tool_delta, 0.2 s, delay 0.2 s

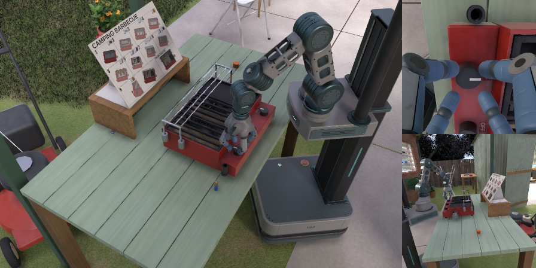R 132 1037 941, 0 100 0, -26 0 97, 43, tips 0 -31 157, 30 0 157, 0 31 157, -31 0 157. Base. Camera 1167, -1 72 69, 100 1 0

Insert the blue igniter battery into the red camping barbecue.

R538459468500500499469t500510497i485500495m500484494r516500495
